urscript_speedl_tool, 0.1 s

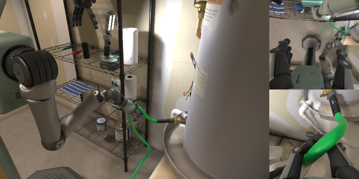R 38 617 841, 67 68 30, 11 30 -95, 0, tips 0 3 143, 23 -12 139, 0 12 149, -23 78 145. L -262 142 990, -1 100 0, 83 0 -55, 126, tips 0 76 145, 23 -74 147, 0 -74 147, -23 -74 147. Camera 1355, 0 48 88, 100 0 0

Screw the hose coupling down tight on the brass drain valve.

speedl(in_tool([0.061, 0.102, -0.051, 0.00, 0.00, 0.00]), a=5) # right
rq_move(255) # right
set_thumb([0.000, 0.000, 0.000]) # right
set_index([0.000, 0.000, 0.000]) # right
set_middle([0.000, 0.000, 0.000]) # right
set_ring([0.000, 0.000, 0.000]) # right
speedl(in_tool([0.004, -0.004, 0.001, 0.00, 0.00, 0.00]), a=5) # left
rq_move(0) # left
set_thumb([0.000, 0.000, 0.000]) # left
set_index([0.000, 0.000, 0.000]) # left
set_middle([0.000, 0.000, 0.000]) # left
set_ring([0.000, 0.000, 0.000]) # left
